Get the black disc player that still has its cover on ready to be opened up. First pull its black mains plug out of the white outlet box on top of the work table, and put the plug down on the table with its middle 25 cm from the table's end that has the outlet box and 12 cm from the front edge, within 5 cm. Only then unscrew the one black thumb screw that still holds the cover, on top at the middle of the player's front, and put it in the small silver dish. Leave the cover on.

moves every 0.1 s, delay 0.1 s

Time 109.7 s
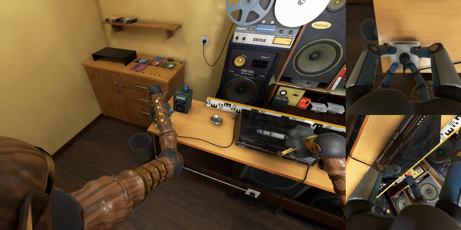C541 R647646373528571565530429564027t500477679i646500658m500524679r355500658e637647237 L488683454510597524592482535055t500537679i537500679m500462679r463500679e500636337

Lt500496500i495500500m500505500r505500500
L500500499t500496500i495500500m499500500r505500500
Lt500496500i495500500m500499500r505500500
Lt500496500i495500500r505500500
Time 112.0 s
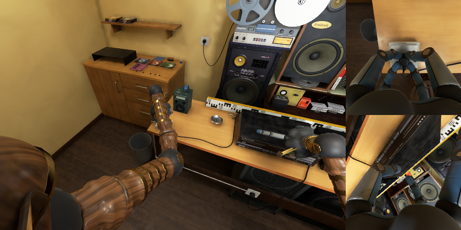C541 R647646373528571565530429564027t500477679i646500658m500524679r355500658e637647236 L488684454510597523592482535025t500521677i518499678m500476674r473499677e500636337

L498487498
L498483498
L498479498
L499474498
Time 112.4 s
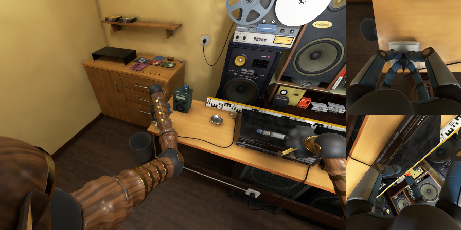C541 R647646372528571565530429564027t500477679i646500658m500524679r355500658e637647235 L488682453510597523592482535023t500520676i517499678m501477674r474500677e501635336

L499475498i449501448m499543463r552500454
L498487501t500481485i457503457m503529475r536499467
R499501502 L498491502
L499493501t500516512i507503507m503485512r489499509
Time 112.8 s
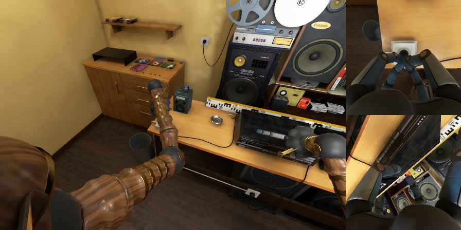C541 R647646373528571565530429564027t500477679i646500658m500524679r355500658e637647237 L488674454510597524592481535000t500505667i508497672m497490667r488501670e502633339

Lt500516512m503485512r489499509
Lt500513511i505503506m503487511r491499508
R499499499 Lt500504505i499501502m501495505r498499504
L499499499t500497501i496501501m500502501r502499501
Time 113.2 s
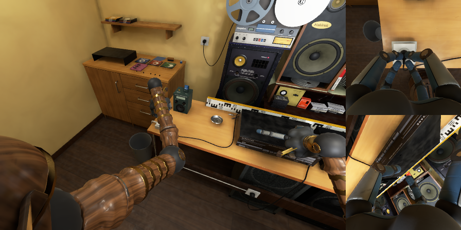C541 R647646373528571565530429564027t500477679i646500658m500524679r355500658e637647237 L488673454510597524592481535022t500519679i514500679m500477678r478501678e502632339

Lt500494500i494500500m500504500r505500500
Lt500494500i494500500m500505500r506500500
Lt500495500i495500499m500505500r505500500
R499498499 Lt500494500m500505500r506500500
